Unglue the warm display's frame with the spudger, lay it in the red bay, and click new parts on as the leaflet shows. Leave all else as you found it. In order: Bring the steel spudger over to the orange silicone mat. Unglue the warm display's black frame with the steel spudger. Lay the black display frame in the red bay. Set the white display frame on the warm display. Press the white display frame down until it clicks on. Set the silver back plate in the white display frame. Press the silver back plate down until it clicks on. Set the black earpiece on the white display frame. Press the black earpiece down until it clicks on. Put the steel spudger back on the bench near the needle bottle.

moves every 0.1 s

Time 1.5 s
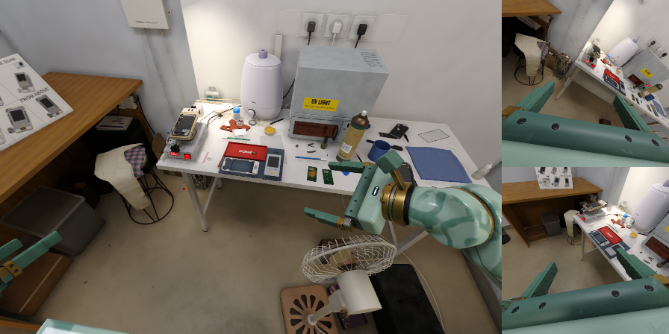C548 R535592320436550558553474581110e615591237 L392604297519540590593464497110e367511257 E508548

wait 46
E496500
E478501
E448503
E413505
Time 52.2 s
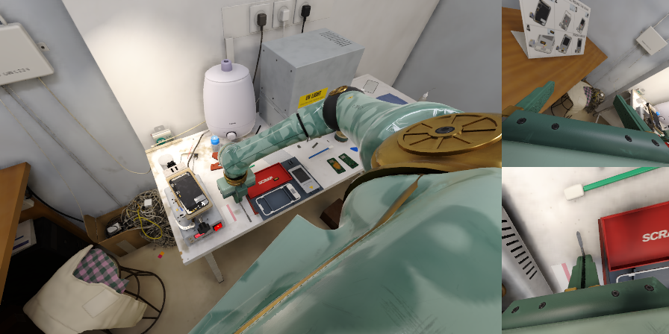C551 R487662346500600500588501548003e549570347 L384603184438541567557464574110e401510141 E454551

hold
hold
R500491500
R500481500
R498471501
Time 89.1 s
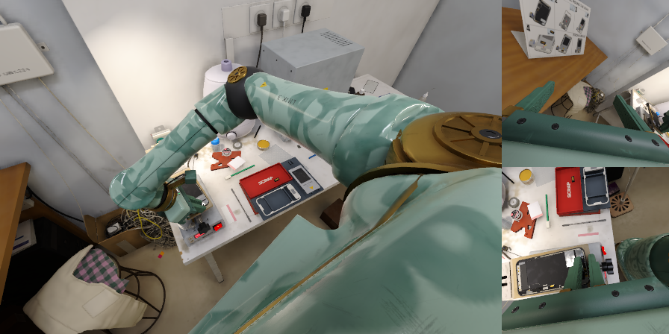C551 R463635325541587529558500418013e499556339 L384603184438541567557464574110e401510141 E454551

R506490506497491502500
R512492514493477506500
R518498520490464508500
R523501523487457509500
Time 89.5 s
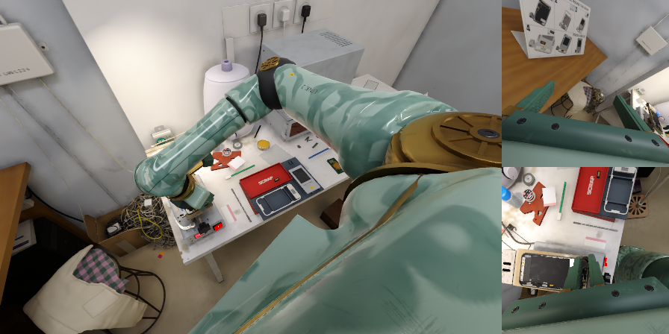C551 R469632331521593531584499446013e513555347 L384603184438540568557464574110e401510141 E454551

R525502524485455507500
R526501523483454505500
R527501522483453502500
R528502522483454500500
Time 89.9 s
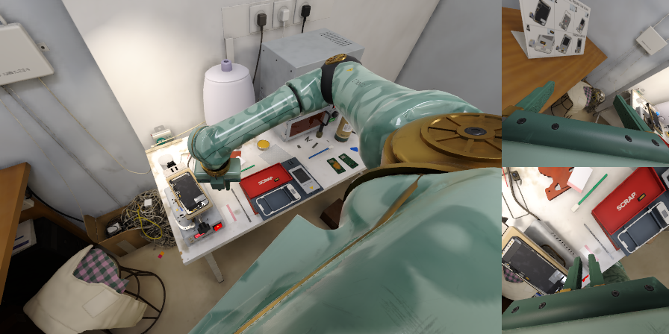C551 R480633341500599514600499510013e543556352 L384603184438540568557464574110e401510141 E454551

R527506520485457498500
R520518514489469498500
R512532507493481498500
R506540503497491499500
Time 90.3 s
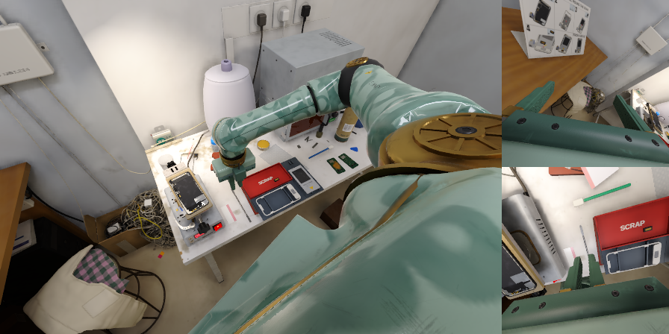C551 R487643346500600500588500547013e554557350 L384603184438541567557464574110e401510141 E454551

R502541501
R500534499
R500526499
R500520499
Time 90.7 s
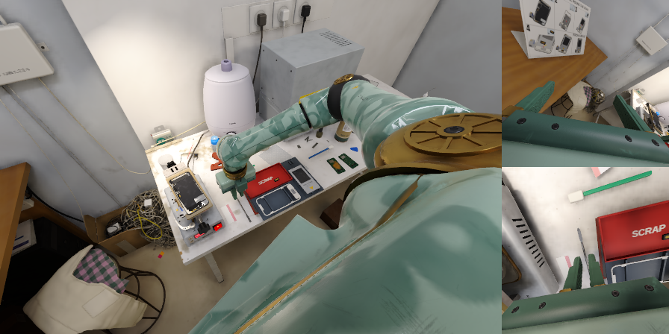C551 R487656346500600499588500548013e550565349 L384603184438541567557464574110e401510141 E454551

R500517500
R500510500
R500503500
hold
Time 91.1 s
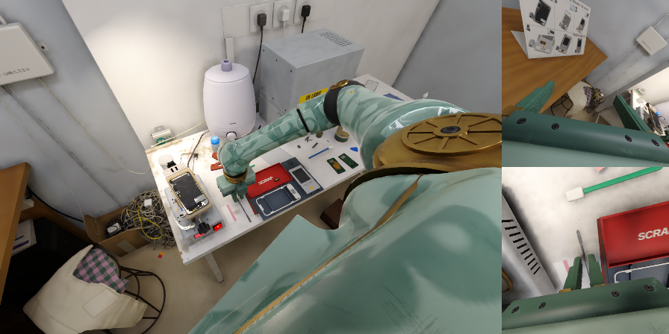C551 R487660346500600500588500548013e549567348 L384603184438541567557464574110e401510141 E454551

hold
hold
hold
hold
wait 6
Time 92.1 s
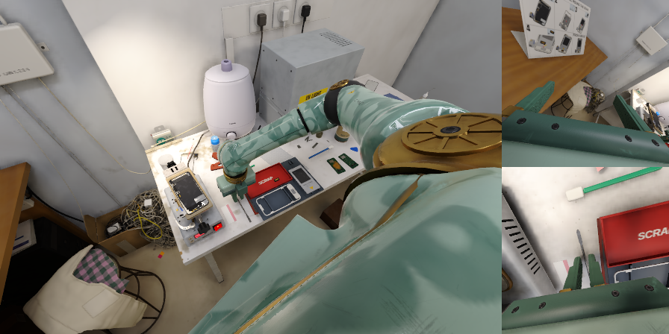C551 R487660346500600500588500548013e549567348 L384603184438541567557464574110e401510141 E454551

hold
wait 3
R500501500
R500503500
R500504500
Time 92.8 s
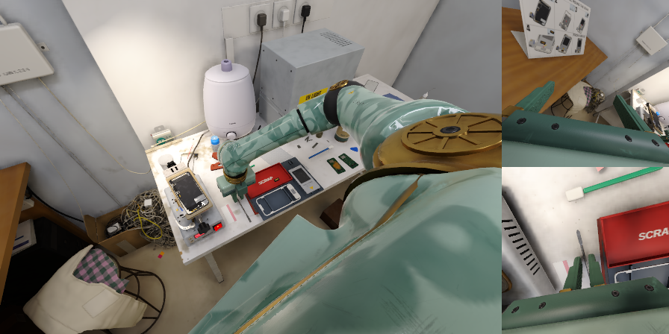C551 R487660346500600500588500548013e549567348 L384603184438541567557464574110e401510141 E454551

R500505500500501500500
R500505500
R500504500
R500503500
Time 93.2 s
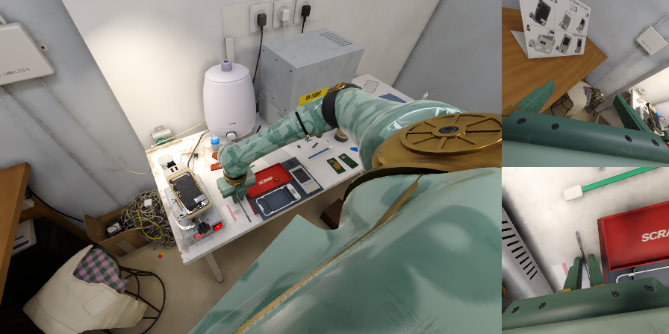C551 R487662346500600500588500547013e548568347 L384603184438541567557464574110e401510141 E454551

R500502500
R500500500
hold
hold
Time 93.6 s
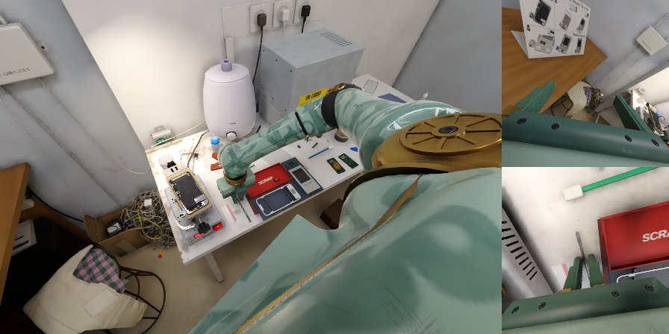C551 R487663346500600500588500547013e548569347 L384603184438541567557464574110e401510141 E454551

hold
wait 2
R500500500500500500487
hold
R501500500
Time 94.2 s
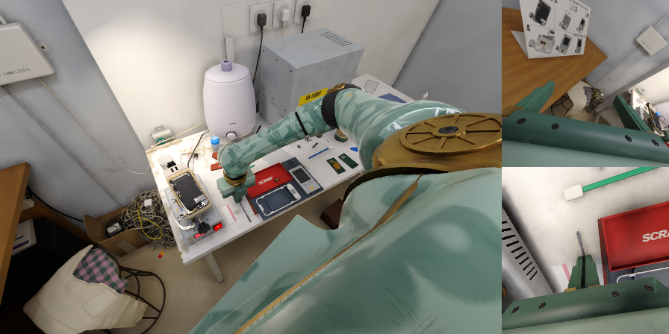C551 R487663346500600500588500547004e548569347 L384603184438541567557464574110e401510141 E454551

hold
hold
hold
hold
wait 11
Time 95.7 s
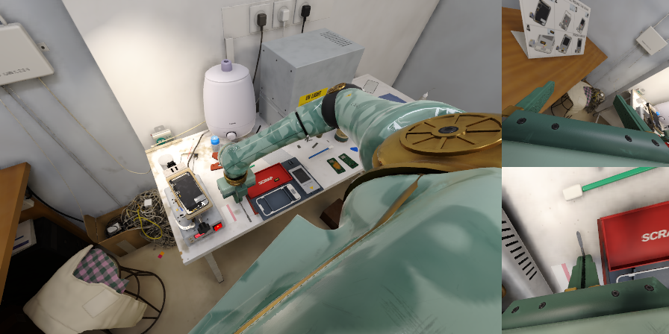C551 R487663346500600500588500547003e548568347 L384603184438541567557464574110e401510141 E454551

R500491500
R500481500
R498471501500499499500
R496466502500497499500
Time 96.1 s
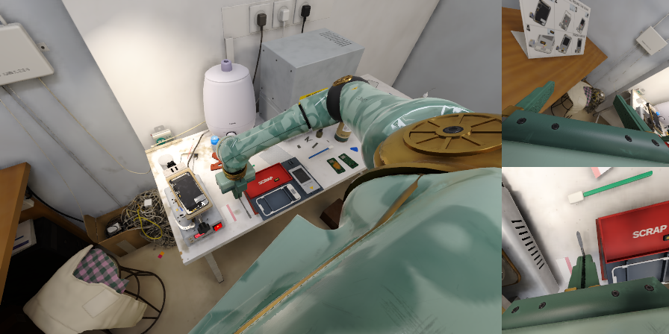C551 R487654347500600500588500548003e550565348 L384603184438540567557464574110e401510141 E454551

R490461504499493498500
R484459507498488498500
R479459509498484497500
R478461510498482496500
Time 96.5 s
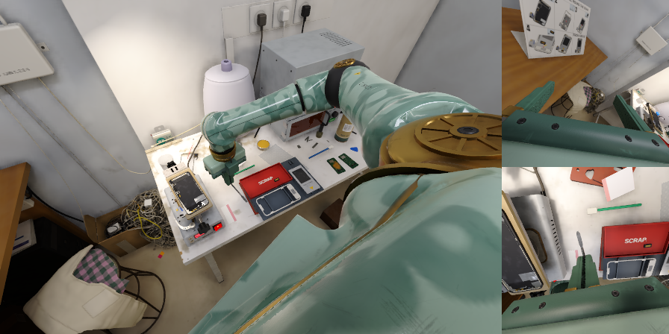C551 R480637350503600499577498563003e548558351 L384603184438540567557464574110e401510141 E454551

R478467510497479495500
R479476510497476495500
R480486510497473495500
R482493510497471495500
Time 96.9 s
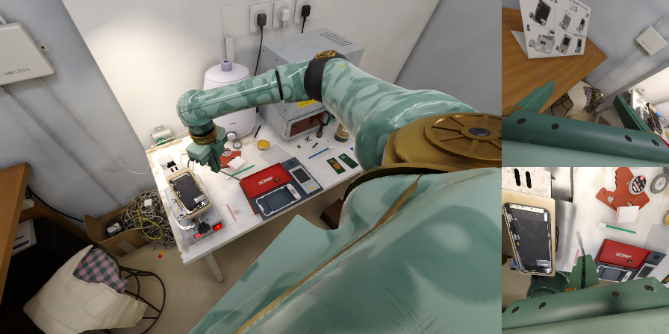C551 R471628354512599497550497587003e537555352 L384603184438541567557464574110e401510141 E454551

R483498509497469495500
R483501508497469495500
R485502507497472495500
R489504506498478496500
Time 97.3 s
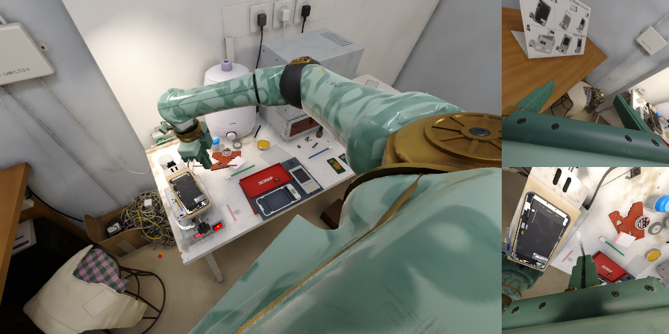C551 R465628357520598499510499600003e525557350 L384603184438541567557464574110e401510141 E454551

R494508504499487498500
R498511502500494499500
R500508500
hold
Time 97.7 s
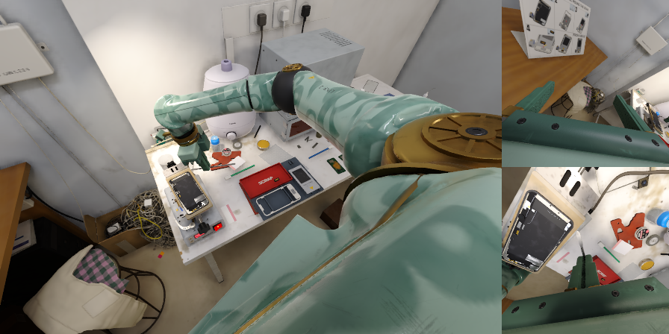C551 R464632358522598500501500600003e521559348 L384603184438541567557464574110e401510141 E454551

hold
hold
hold
hold
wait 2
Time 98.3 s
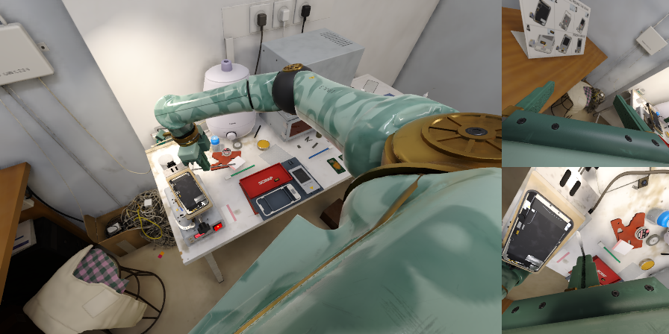C551 R464632358521598500501500600003e521559348 L384603184438541567557464574110e401510141 E454551

hold
hold
hold
hold
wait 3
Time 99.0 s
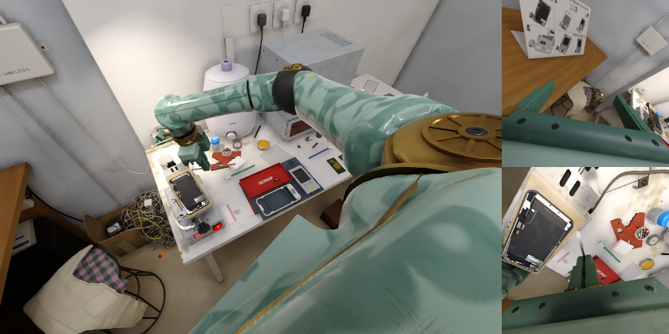C551 R464632358521598500501500600003e521559348 L384603184438541567557464574110e401510141 E454551

hold
hold
hold
R500502500
R499504500
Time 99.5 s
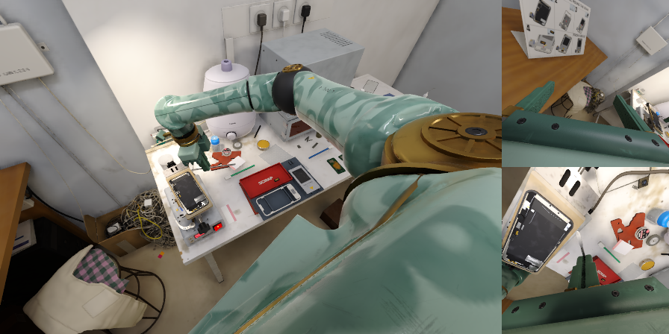C551 R464633358522598500501500600003e521560348 L384603184438541567557464574110e401510141 E454551

R499504500500500501500
R499503500
R500502499
R499502498
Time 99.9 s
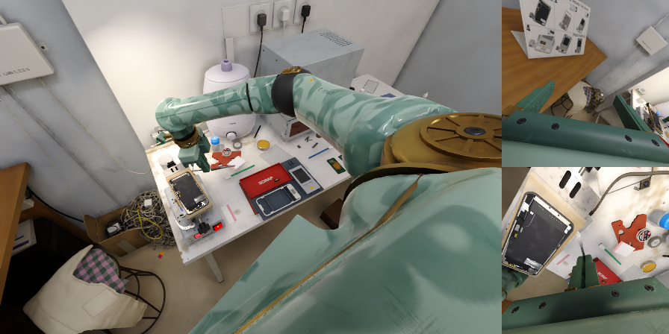C551 R463634357521598500501500600003e521561348 L384603184438541567557464574110e401510141 E454551

R498501498
R498500498
R498500498
R498500498
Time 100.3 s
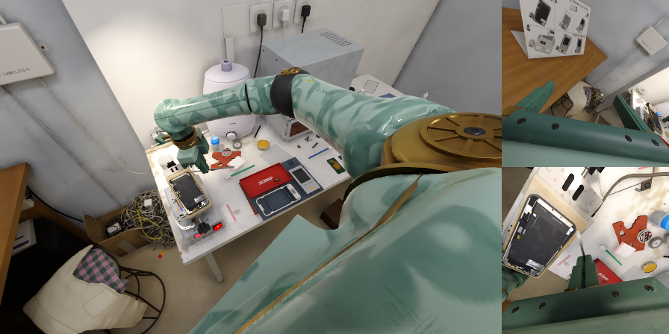C551 R462634357521598500501500600003e520561348 L384603184438541567557464574110e401510141 E454551

R500500497
R502500495
R504500493e503496502
R504500491
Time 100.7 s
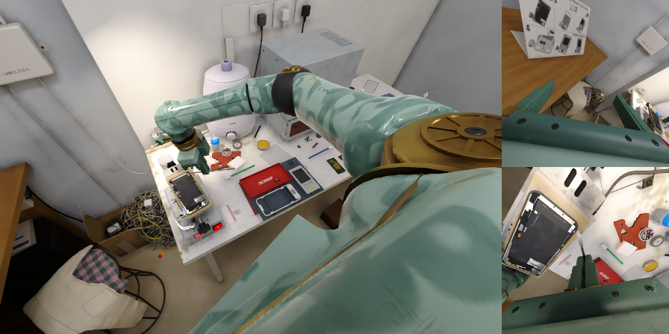C551 R463634355521598501502499600003e521560348 L384603184438541567557465574110e401510140 E454551

R504500491
R503500492
hold
hold
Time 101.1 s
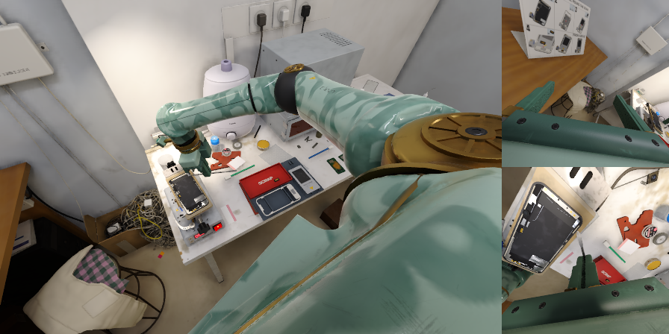C551 R465634354521598501502499600003e522560348 L384603184438541567557465574110e401511141 E454551

R500499497
hold
hold
hold
hold
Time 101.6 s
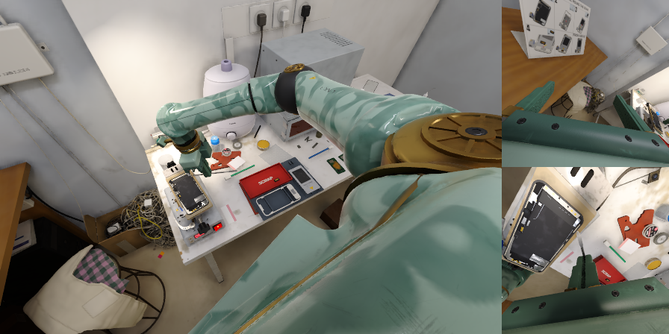C551 R465634353521598501502499600003e523560349 L384603184438541567557465574110e401511141 E454551

hold
hold
hold
hold
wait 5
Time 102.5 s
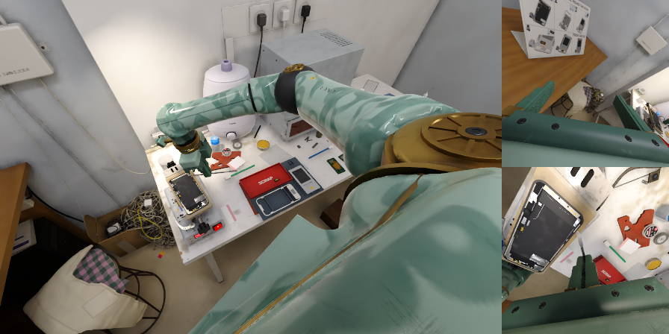C551 R465634353521598501502499600003e523560349 L384603184438541567557465574110e401511141 E454551

hold
hold
hold
hold
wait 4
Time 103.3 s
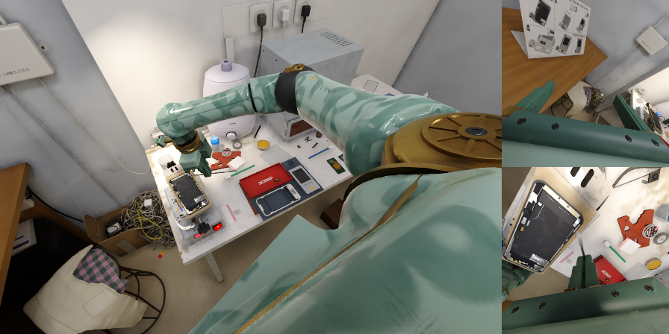C551 R465634353521598501502499600003e523560349 L384603184438541567557465574110e401511141 E454551

hold
R497500501
R495500503
R494500504
R493500505
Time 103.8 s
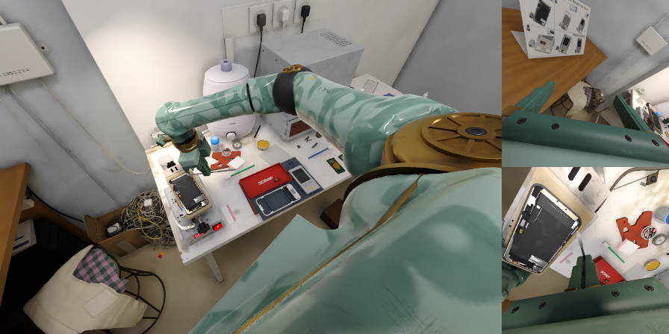C551 R464634354521598500501499600003e521560348 L384603184438540567557465574110e401511141 E454551

R493500505
R494500505
hold
hold
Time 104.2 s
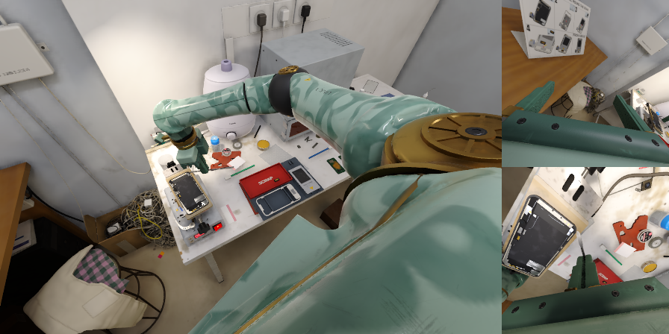C551 R462634357521598500502499600003e520560348 L384603184438541567557464574110e401511141 E454551

R501499495
R504499492
R505499489
R505500488
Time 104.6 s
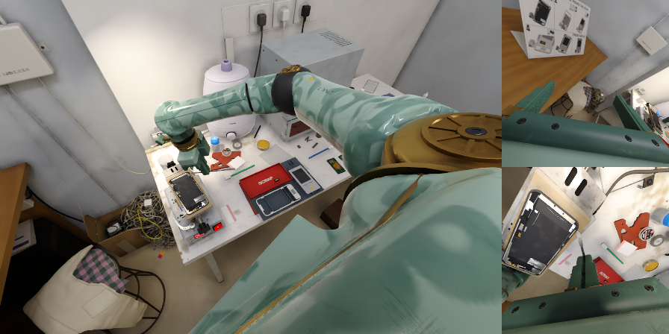C551 R463634355521598501502499600003e521560348 L384603184438541567557465574110e401510140 E454551

R505500489
R505499489
R505499489
R505499489499499501500
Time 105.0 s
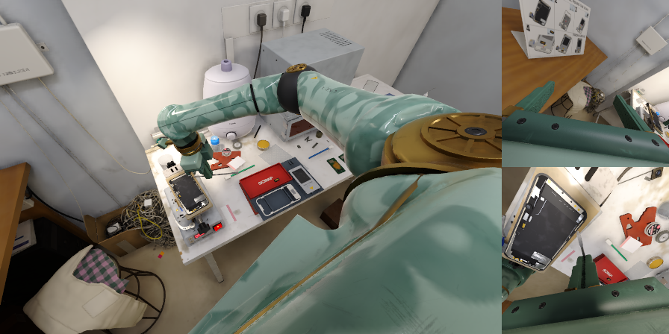C551 R466634351521598501502499600003e524560349 L384603184438541567557465574110e401511140 E454551

R505500489
R504500489
R504499489499500501500
R505499489
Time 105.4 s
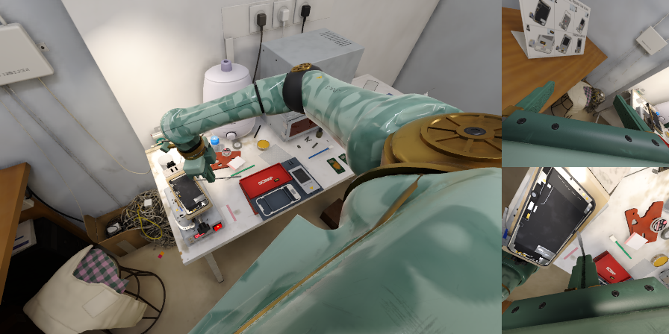C551 R469635348520598501502499600003e527560349 L384603184438541567557465574110e401511140 E454551

R505499489
R505499489499499501500
R505499489
R505499489
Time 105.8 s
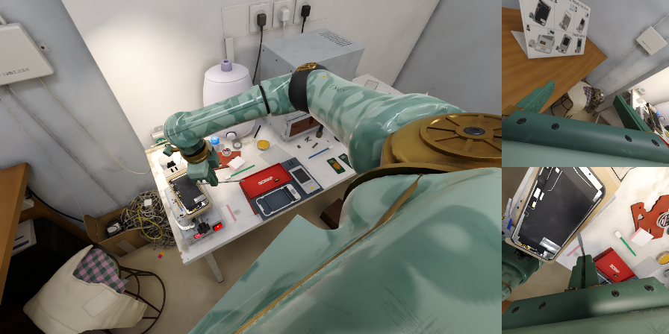C551 R471635344520598501502499600003e529560350 L384603184438541567557465574110e401511140 E454551

R504499489
R504499489499499501500
R505499489
R505499489
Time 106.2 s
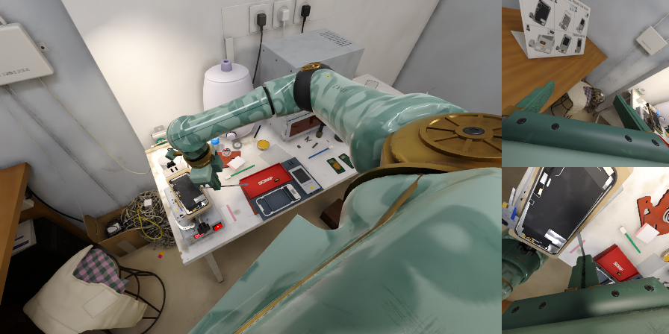C551 R474635341519598501502499600003e532560350 L384603184438541567557465574110e401511140 E454551

R504499489
R504500489499500501500
R505500488499501501500
R505499488499501501500
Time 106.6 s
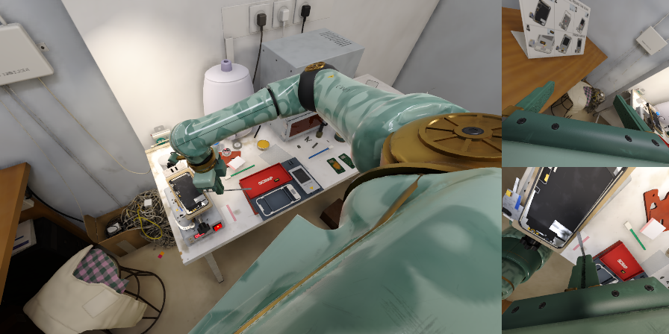C551 R476635337519598500503499600003e534560350 L384603184438541567557465574110e401511140 E454551

hold
hold
hold
hold
hold
